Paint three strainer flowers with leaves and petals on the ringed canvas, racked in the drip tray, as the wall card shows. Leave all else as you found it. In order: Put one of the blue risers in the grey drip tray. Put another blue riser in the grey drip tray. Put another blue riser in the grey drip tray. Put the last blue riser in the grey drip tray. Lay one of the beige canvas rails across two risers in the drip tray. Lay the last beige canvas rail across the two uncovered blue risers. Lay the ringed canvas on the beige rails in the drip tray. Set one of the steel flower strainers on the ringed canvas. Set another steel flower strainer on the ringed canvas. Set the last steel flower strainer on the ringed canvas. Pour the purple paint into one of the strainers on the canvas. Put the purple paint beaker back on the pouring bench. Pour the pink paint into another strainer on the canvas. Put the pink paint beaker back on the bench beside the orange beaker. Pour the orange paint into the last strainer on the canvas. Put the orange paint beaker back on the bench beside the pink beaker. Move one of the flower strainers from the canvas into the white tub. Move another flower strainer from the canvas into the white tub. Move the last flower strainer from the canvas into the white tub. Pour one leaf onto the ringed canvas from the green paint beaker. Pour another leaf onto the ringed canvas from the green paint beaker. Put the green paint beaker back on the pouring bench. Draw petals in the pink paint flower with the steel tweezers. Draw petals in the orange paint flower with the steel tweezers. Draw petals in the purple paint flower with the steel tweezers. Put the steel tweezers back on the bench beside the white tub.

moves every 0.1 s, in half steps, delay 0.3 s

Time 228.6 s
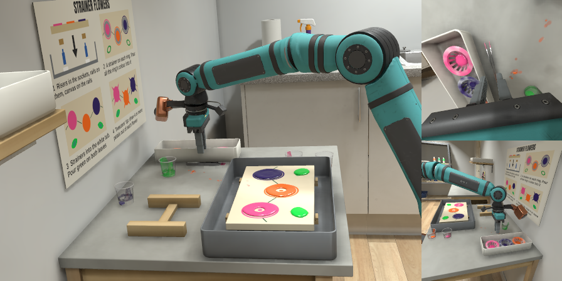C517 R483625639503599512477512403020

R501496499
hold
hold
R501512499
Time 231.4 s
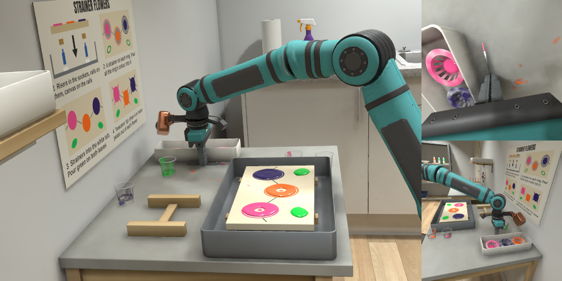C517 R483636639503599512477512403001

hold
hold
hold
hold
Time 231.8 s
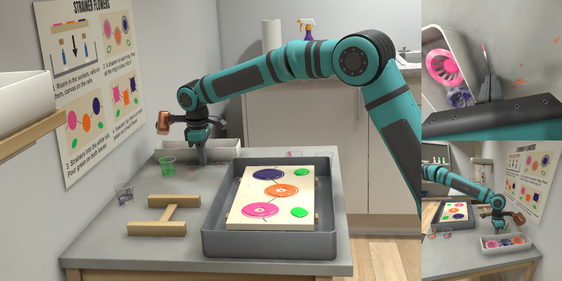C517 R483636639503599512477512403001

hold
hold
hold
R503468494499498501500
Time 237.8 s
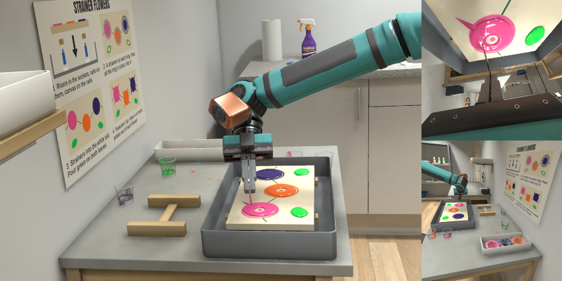C517 R514608504494569428600500492001

R470498479
R469496477
R467498476
R466498475
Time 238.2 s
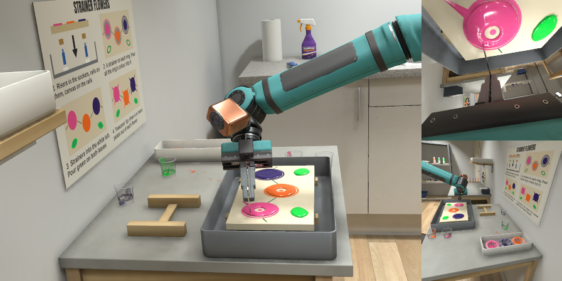C517 R510610500494569427600500492001

R466498475
R469496477
R479488484
R494480494
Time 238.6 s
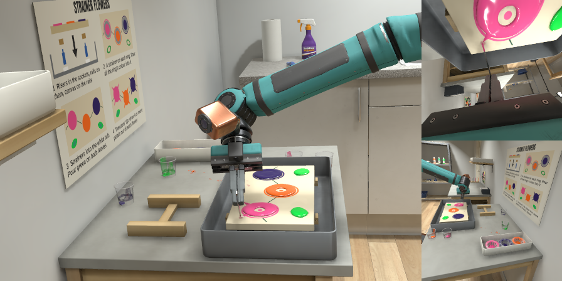C517 R504610496494569427600500492001

R535480516
R574488534
R595496544
R593502542
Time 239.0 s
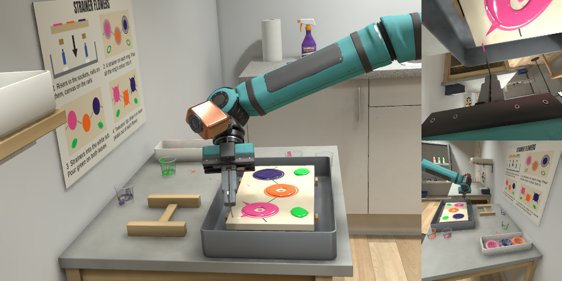C517 R502608495494569427600500492001

R566510524
R540516503
R524514482
R521506473500500500500
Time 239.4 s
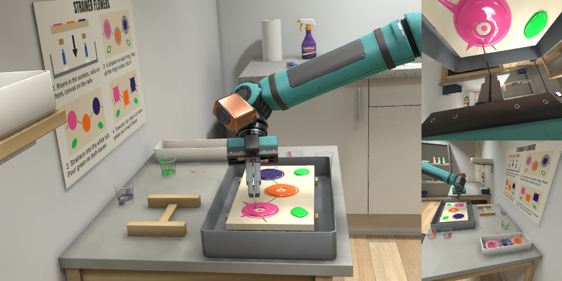C517 R516608501493568427600500491001

R524498467
R525496466
R524498465
R524498465
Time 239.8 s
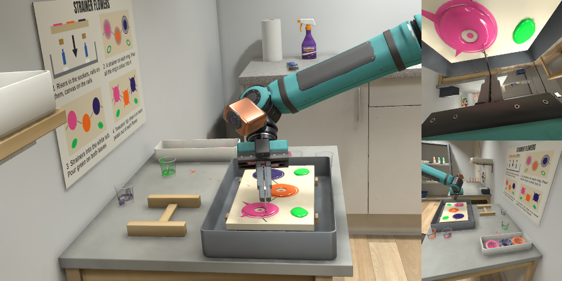C517 R521610498494568427600500492001

R527498465
R525496466
R518488476
R507480493
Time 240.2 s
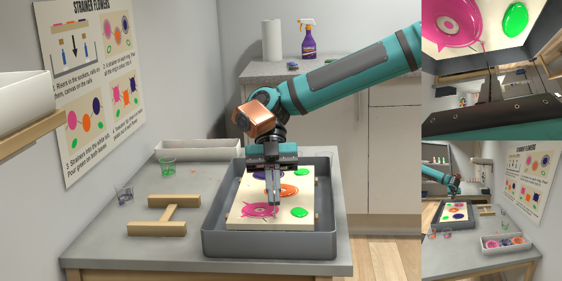C517 R525610492494568427600500492001

R487482533
R468490572
R456498595
R459504592
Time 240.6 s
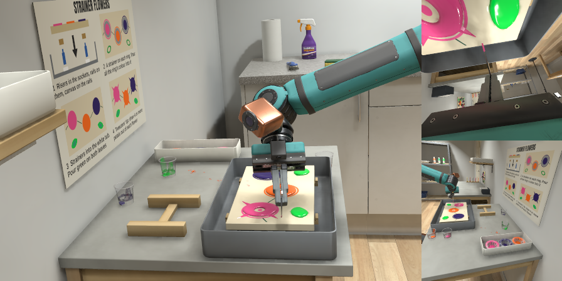C517 R527608490494568427600500491001

R477510565
R499514538
R518510521
R528504517
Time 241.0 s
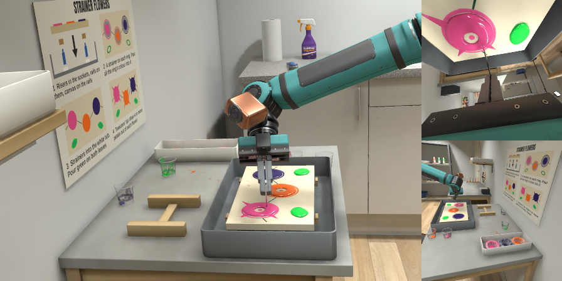C517 R520609505494568427600500491001

R534500520
R535498521
R537498523
R537498523
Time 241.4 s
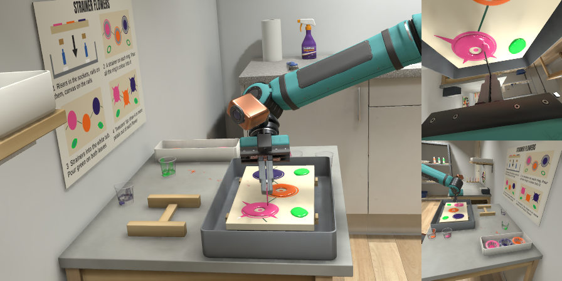C517 R523610509494568427600500491001

R538498524
R537496523
R525488514
R514480506
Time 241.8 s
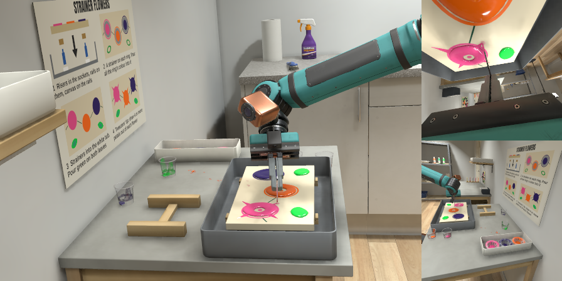C517 R529610513493568427600500491001

R504482501
hold
hold
R501498499
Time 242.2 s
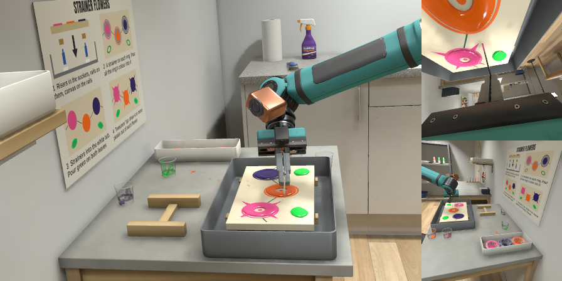C517 R532608515494568427600500491001

hold
R501498501
R497496517
R494496537
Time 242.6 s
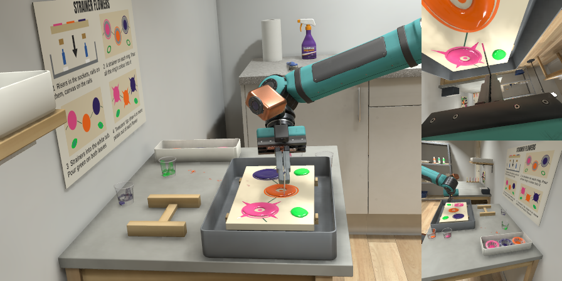C517 R532607515494568427600500491001

R490496555
R490496564
R492500554
R494506540
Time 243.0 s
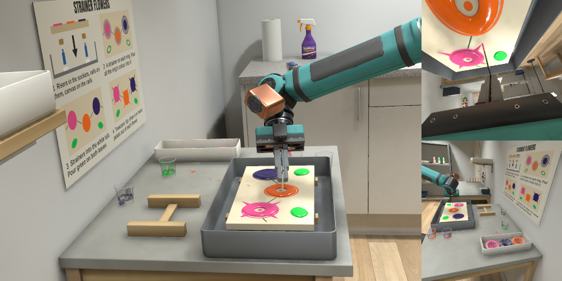C517 R531607520494568427600500491001

R492512517
R489516500
R480512489
R476506482
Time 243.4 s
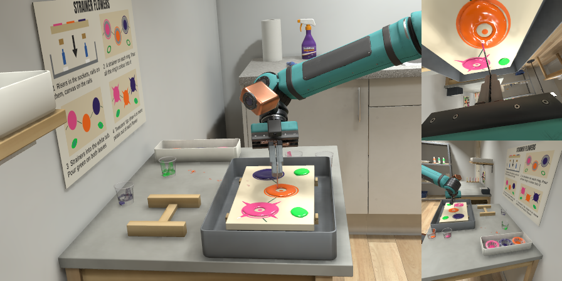C517 R530608528494568427600500491001

R470500479
R469498475
R466498475
R466498475
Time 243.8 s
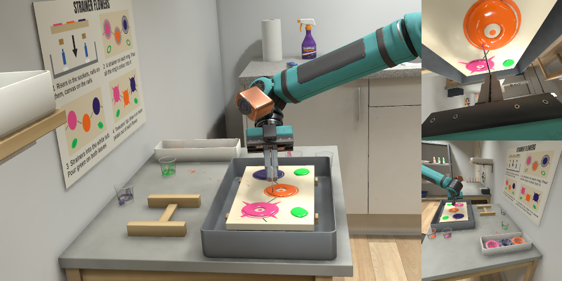C517 R525610526494568427600500492001

R466498475
R467496476
R479486482
R496478493
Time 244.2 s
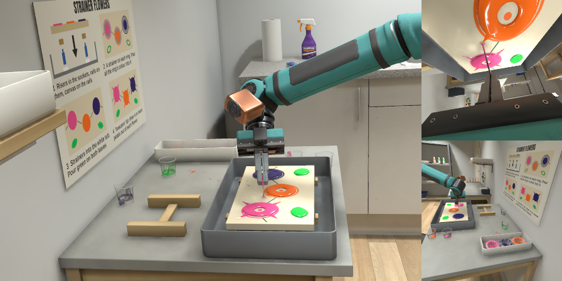C517 R519610522494568427600500492001

R535480516
R574488534
R595498544
R593504540
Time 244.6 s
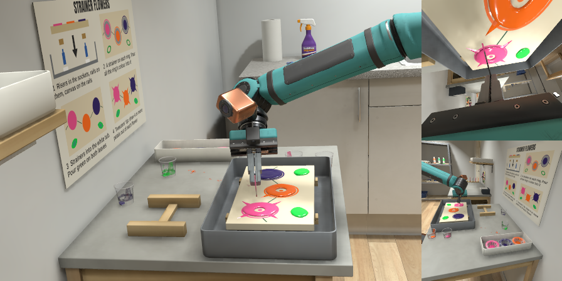C517 R518608520494568427600500492001

R568510523
R541516501
R524512484
R521506473
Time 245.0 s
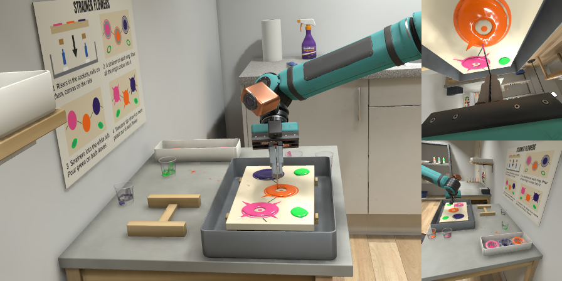C517 R533608527493568427600501491001

R523500469
R524498465
R525498463
R525498463
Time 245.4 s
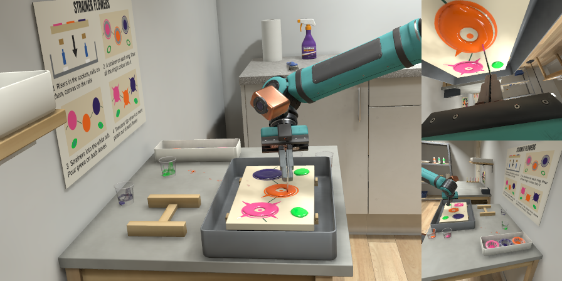C517 R537610523494568427600500492001

R525498463
R524496465
R518488476
R508480494
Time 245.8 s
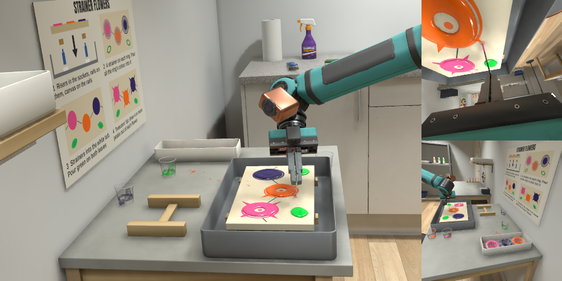C517 R541610517494568427600500491001

R487482533
R468490572
R455498593
R459504592
